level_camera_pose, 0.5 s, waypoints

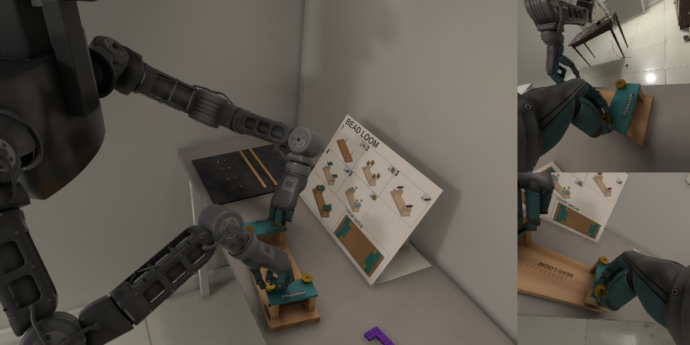R 31 768 684, 0 100 1, 100 0 4, 18, tips 13 29 124, 24 63 125, 6 62 125, -10 43 56. L 64 769 901, 0 100 1, 46 -1 89, 18, tips 17 -29 125, 24 -62 125, 7 -62 125, -10 -42 56. Base. Camera 866, 0 56 83, 100 0 0
R508692421500600501600500504018t500500500i500500500m500500500r500500500 L516692475500600501546499589018t500500500i500500500m500500500r500500500 B500500500

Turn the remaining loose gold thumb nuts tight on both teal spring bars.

R508692422501600501586499448003t506514496i498493498m500494498 L516692475499600501588500548003t498484495i499505498m499506498
